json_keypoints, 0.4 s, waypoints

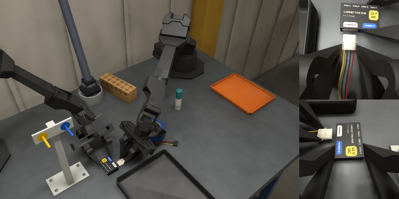R 326 -123 14, 76 0 -65, 2 -100 3, 39. L 362 -67 18, -2 -54 -84, -100 0 3, 22. Camera 866 -344 777, -60 45 -66, 60 80 0
{"right": {"points": [235.4, -123.2, 92.1, 325.5, -93.9, 12.8, 326.8, -152.8, 14.4]}, "left": {"points": [364.6, -2.3, 118.8, 340.6, -66.6, 18.1, 382.6, -66.7, 16.9]}}

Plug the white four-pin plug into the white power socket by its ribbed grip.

{"right": {"points": [235.4, -123.2, 92.2, 325.6, -99.0, 13.0, 326.6, -147.9, 14.3]}, "left": {"points": [364.9, -4.7, 118.5, 346.4, -70.4, 18.6, 378.5, -70.4, 17.8]}}
